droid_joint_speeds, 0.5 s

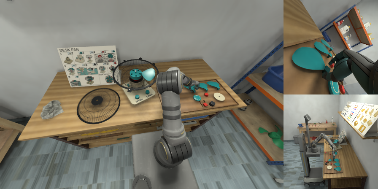R joints -8 40 -40 101 -51 43 101, 427 -332 40, -18 -35 -92, 4 -94 34, 17, tips 13 19 104, 13 61 106, 5 37 62. Torso joints 493. Base. Head -9 53. Camera 13 147 607, 60 -9 -79, -15 -99 0

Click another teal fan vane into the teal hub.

[0.00, 0.01, 0.00, 0.00, 0.00, 0.00, 0.00, 0.87, 0.000, 0.012, 0.000, -0.001, -0.012, 0.000, 0.000, 0.000, 0.000, 0.000, 0.000, 0.000, 0.000, 0.00, 0.00]
